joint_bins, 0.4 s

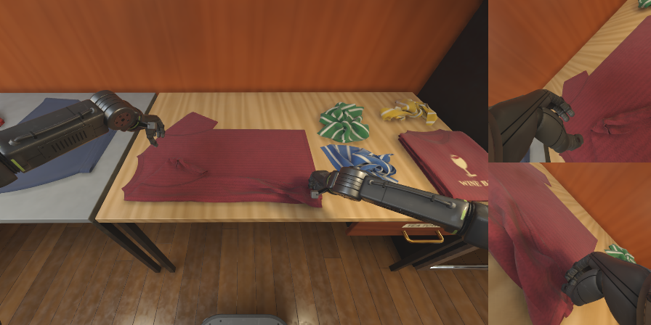R joints 55 58 -84 106 31 -50 62, 517 -237 795, 0 0 -100, 99 11 0, 0, tips 15 38 102, 19 50 105, 4 50 105, -11 45 103, -23 47 92. L joints 79 54 -86 88 63 -53 36, 625 280 932, 0 -1 -100, -100 10 0, 31, tips 12 -18 105, 18 -61 105, 3 -61 105, -10 -62 102, -24 -63 92. Torso joints 713. Base. Head 0 49. Camera 131 0 1381, 66 0 -75, 0 -100 0

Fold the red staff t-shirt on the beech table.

129 129 129 129 129 127 128 0 128 128 128 128 127 128 127 127 127 128 127 127 128 127 128 128 128 128 128 128 128 128 98 128 128 128 128 128 128 128 128 128 128 128 128 128 128 128 128 128 128 128 128 128
